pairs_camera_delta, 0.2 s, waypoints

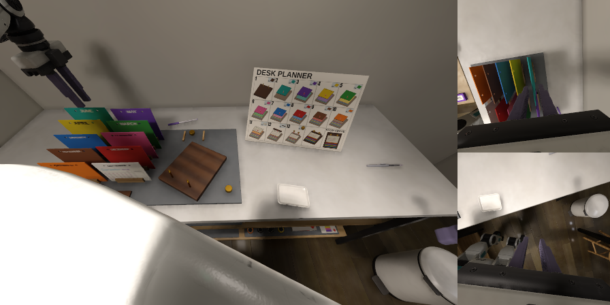R 406 155 275, 0 62 78, 91 32 -25, 30. L -523 -185 564, 3 62 78, -1 -78 62, 27. Base. Head 24 52. Camera 1343, 0 -62 -78

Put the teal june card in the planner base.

R: position x=+0 y=+0 z=+0 rotation rx=-0.2 ry=+0.0 rz=-0.1 | L: position x=-11 y=+3 z=+3 rotation rx=-0.3 ry=-2.1 rz=+0.4 | base forward=+0 left=+0 turn_left=+0.0 | head pan=-0.1 tilt=-0.6
